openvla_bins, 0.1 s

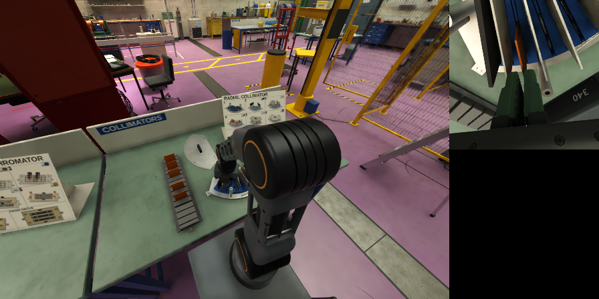R 9 142 671, 0 71 71, 98 12 -12, 5. Base. Camera 675, 0 -71 -71

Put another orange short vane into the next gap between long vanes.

118 125 122 128 135 135 44 128 128 128
